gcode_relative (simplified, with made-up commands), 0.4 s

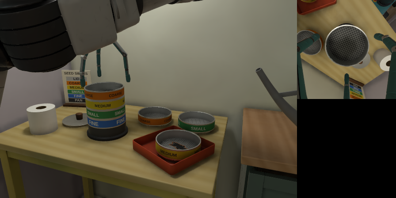R 492 -82 207, 0 0 -100, -15 99 0, 162, tips 0 -87 199, 77 45 199, -75 44 199. Base. Camera -246 -472 385, 91 28 -30, 29 -96 -1

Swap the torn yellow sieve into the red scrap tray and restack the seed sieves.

G91 G1 X7.2 Y18.1 Z4.1 A0.0 B0.0 C0.0 S144.0
M100 (thumb) 0.0 10.4 0.0
M100 (index) -10.6 -5.6 0.0
M100 (middle) 9.4 -6.6 0.0
